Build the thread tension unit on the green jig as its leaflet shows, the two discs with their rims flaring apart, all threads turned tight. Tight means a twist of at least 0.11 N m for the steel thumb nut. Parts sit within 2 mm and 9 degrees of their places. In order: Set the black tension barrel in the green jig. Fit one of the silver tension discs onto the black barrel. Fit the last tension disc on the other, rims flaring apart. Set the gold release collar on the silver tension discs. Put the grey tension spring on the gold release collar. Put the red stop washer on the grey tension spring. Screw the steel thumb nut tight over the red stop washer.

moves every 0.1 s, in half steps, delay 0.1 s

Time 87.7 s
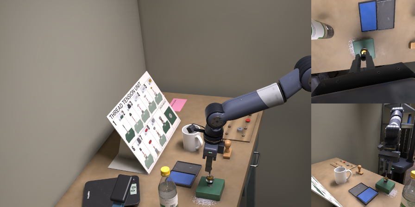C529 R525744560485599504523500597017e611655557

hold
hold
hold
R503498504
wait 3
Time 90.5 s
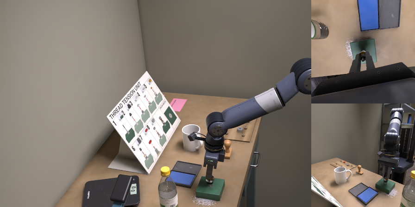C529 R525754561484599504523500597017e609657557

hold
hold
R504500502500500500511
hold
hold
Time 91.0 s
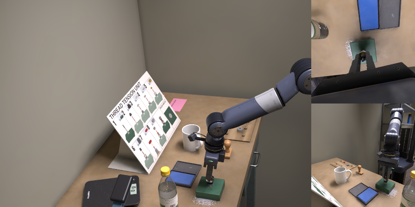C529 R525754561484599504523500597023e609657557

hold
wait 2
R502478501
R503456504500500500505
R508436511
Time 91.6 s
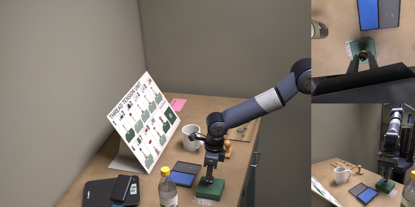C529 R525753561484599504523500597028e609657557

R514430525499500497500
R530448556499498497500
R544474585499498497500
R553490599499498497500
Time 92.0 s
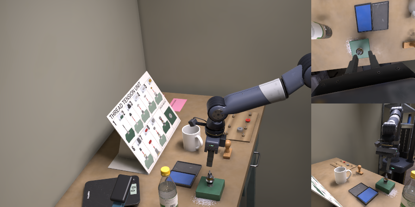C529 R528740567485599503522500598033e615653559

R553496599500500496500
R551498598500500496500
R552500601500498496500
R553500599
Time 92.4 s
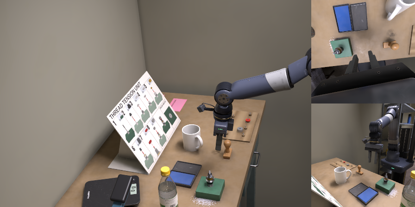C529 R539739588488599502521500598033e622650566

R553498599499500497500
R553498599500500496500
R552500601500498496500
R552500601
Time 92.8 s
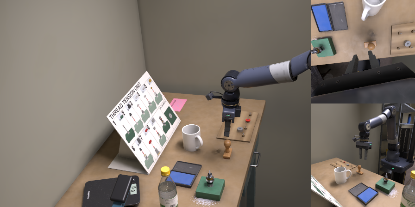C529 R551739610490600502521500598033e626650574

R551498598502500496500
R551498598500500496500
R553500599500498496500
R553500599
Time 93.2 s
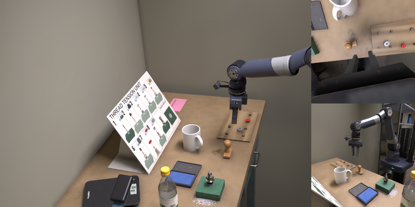C529 R562739631493600501520500598033e628651582

R552500596502498496500
R553500599500500496500
R551504598500500496500
R548518594499498497500
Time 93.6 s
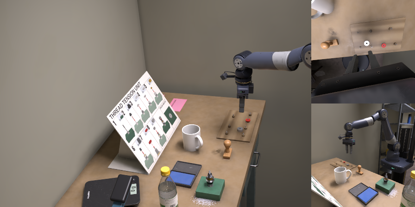C529 R573739653496600501518500598033e629655593

R545538584499498497500
R533566558502500496500
R519588532502500496500
R507584513
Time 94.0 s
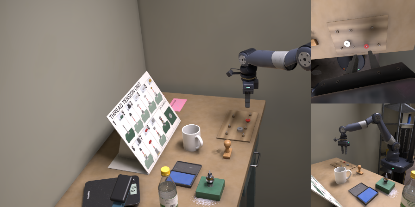C529 R583748671498600500518501598033e628662605

R504568502501498498500
R502542496
R501524498
R501510498
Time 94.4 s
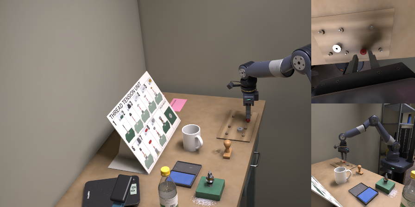C529 R584763673500600500516500599033e625667610

R501504498
hold
hold
hold
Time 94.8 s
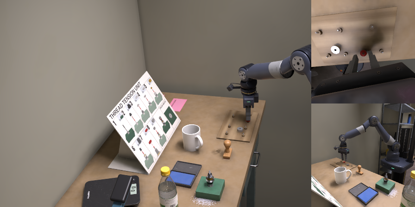C529 R584764673499600500517500599033e625668610

hold
hold
R502498496
hold
R501498498
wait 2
R500506500
R501512503
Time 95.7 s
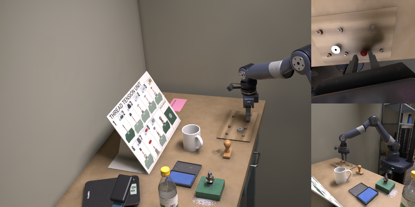C529 R583764673499600500517500599033e625668610

R501514503
R502514501
R501512498
R501506498
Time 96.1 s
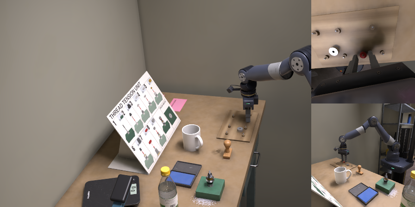C529 R583767673499600500517500599033e624669611

R501502498
R503500499500500500481
hold
hold
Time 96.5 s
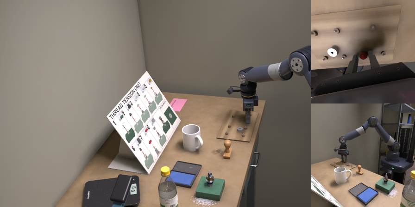C529 R583769673500600500517500599030e624670611

hold
hold
hold
R501490498500500500490
R501476498
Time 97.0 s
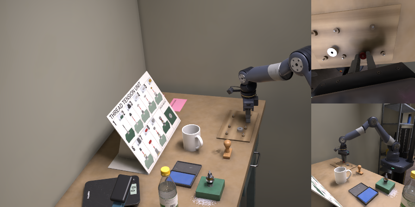C529 R583768673500600500517500599020e624670611

R501460498
R501444498
R498424495
R493410483
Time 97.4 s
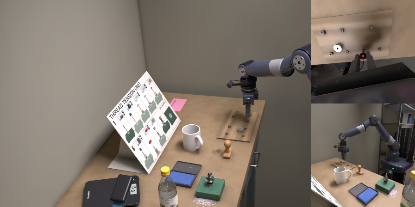C529 R583758673500600500517500599020e625667609

R481416459
R469436433
R459464414
R455486405
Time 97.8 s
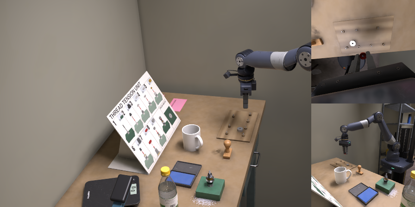C529 R578743662500600501517500599020e627660600

R452496401
R454498402
R454498402
R453498404
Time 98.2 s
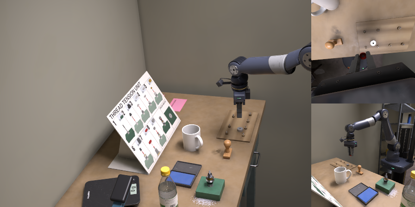C529 R567742641500600500517500599020e626655589

R453500404
R453500399
R456498403
R455498405
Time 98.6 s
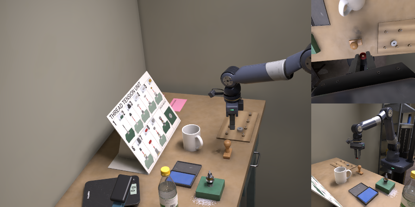C529 R556742619500600500517500599020e623652580

R453498404
R455498405500500500500
R455498405
R455500405
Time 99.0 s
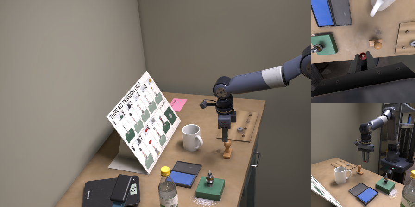C529 R545742598500600501517499599020e619652572

R454500402
R455500405
R455500405
R455502407
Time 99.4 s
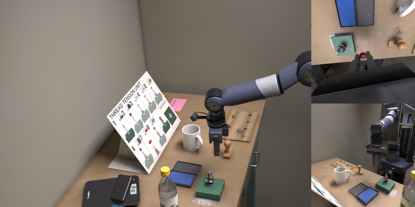C529 R534742577500600501517499599020e613655565

R464506421
R474510442
R485512468
R493512483
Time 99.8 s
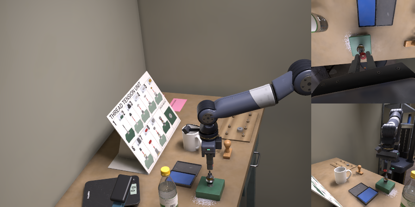C529 R526744561500600501517499599020e607659558

hold
R503502499
hold
hold
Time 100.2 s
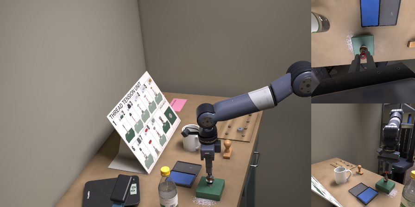C529 R526746560499600500517500599020e605660557

hold
hold
hold
R503498504
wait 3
R504500502
R503504504
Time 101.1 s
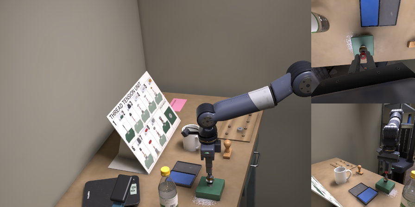C529 R526746560500600500517500599020e605660557

R503506504
R504506502
R502506501
R502506501
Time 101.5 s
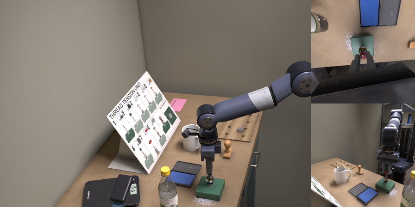C529 R526747561499600500517500599020e605660558

R502510501
R502498501
hold
hold
hold
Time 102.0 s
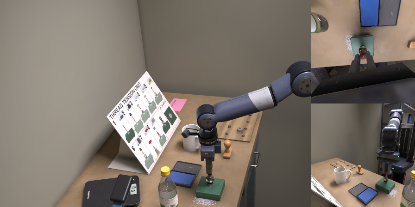C529 R526747561500600500517500599020e605660558

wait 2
R502490501
R502482501
R497482501
R492488503
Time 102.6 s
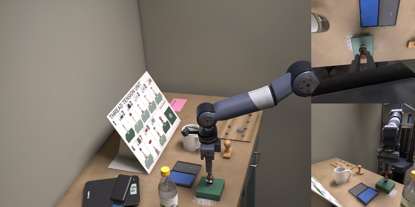C529 R526745561499600500517500599020e605660558

R485494503
R485498503
R490500502
hold
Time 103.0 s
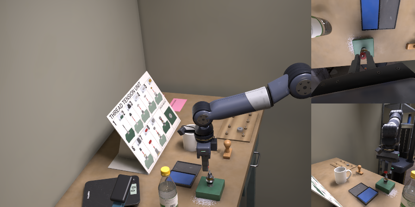C529 R522744561500600500517500599020e603661558

hold
R502496501
hold
hold
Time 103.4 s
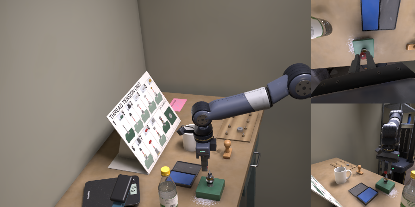C529 R522744561499600500517500599020e603662558

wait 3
R504500502498500499500
R506500501
R509500500
R512500499
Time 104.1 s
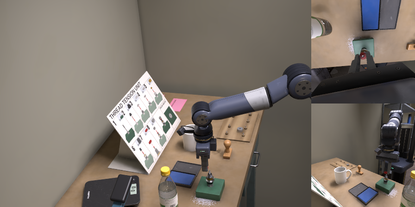C529 R522744561500600499517501599020e603662558

R512502499
R512504499
R512502499
R512502499
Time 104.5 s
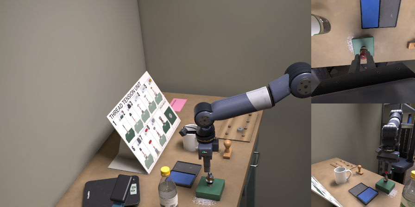C529 R524745560500600500517500599020e604661558

R512504499
R507506499
R504508500
R504510502
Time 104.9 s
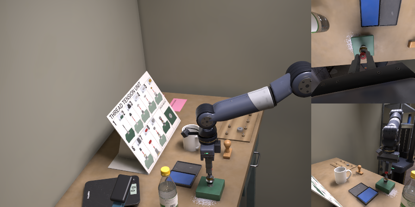C529 R526746560500600500517500599020e605660558

R504508502
R504508502
R502508501
R502508501
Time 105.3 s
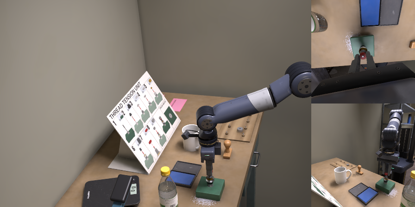C529 R526749560500600500517500599020e604660558

R502506501
R504506502
R504504502
R502502501
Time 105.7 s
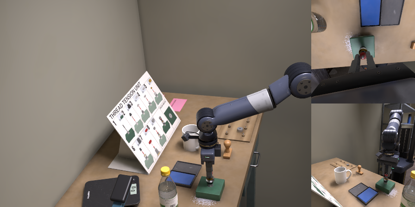C529 R526750560500600499517500599020e604661558

hold
hold
R504500500500500500510
hold
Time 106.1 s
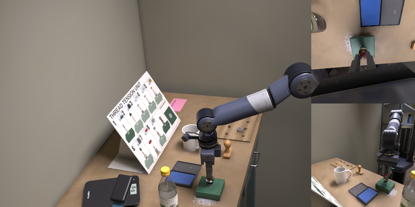C529 R526751560500600500517500599022e604661558

R502498501
hold
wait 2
R504480502500492500507
R507462508500484500500
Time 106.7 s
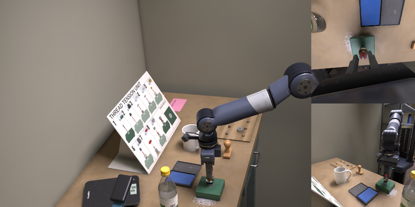C529 R526751560500600500517500599030e604661558

R517456533500474500500
R529464562500468500500
R538478583500466500500
R545492591500464500500
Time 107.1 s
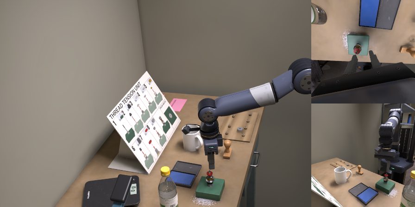C529 R529743567500600500498500600037e608658560

R545498593499464502500
R545498595500466500500
R545498595500466500500
R547498596500464500500
